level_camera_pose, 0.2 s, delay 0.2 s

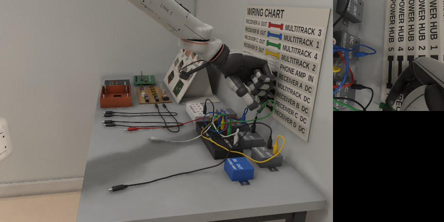R 283 298 845, 51 73 -46, 65 4 76, 0, tips 25 53 155, 26 79 157, 9 64 89, -14 61 80, -31 60 72. Base. Camera 422, 0 34 94, 100 0 0
R571575461551573454565504576000t500500500i500500500m500500500r500500500l500500500 B500500500

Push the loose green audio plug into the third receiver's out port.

R573587460554571454565499576000t501511495i502490494m500500501l501500500
